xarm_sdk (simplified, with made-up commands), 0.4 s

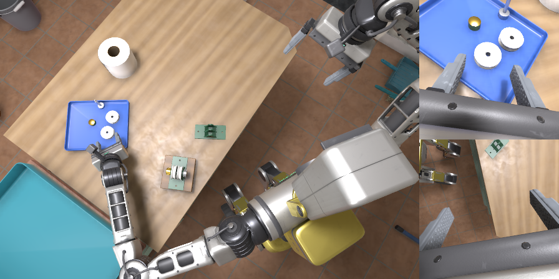R 321 -117 468, 10 30 -95, 88 41 22, 110. L 548 452 63, 79 -4 -62, -5 -100 0, 64. Base. Camera 189 229 1026, 17 -10 -98, -51 -86 0
right.set_servo_cartesian([321.3, -116.8, 468.5, 167.2, -12.8, 117.9])
right.set_gripper_position(850)
left.set_servo_cartesian([548.3, 452.1, 63.2, -179.9, -51.8, -3.1])
left.set_gripper_position(497)
base.move(0.0, 0.0, 0.0)

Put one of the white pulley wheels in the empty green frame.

left.set_servo_cartesian([575.3, 450.6, 38.7, -179.5, -51.4, -3.5])
